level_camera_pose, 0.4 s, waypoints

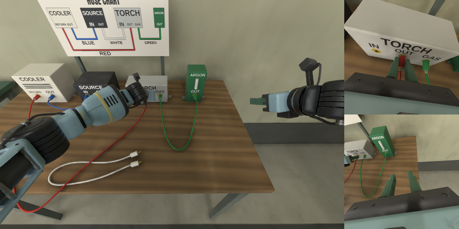R 290 301 357, -16 63 76, 98 0 21, 32. L -135 472 590, 1 67 75, 100 -1 -1, 16. Base. Head 0 46. Camera 1381, 0 72 70, 100 0 0
R573575339484563576598500521032 L466618397501567575600499499016 B500500500 E500500

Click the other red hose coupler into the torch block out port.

R573576340484563576598500521032 L466618401501566575600499499000
